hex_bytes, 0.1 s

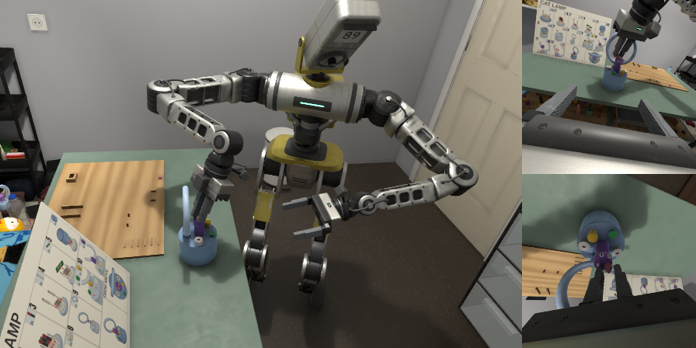R -105 649 749, -31 92 -26, 65 0 -76, 19. L 145 670 777, -96 21 -19, -20 1 98, 110. Base. Camera 798, 5 56 83, 100 -9 0

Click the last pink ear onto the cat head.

7ED7FE7C7800800800D2E800800800800800800000800800800
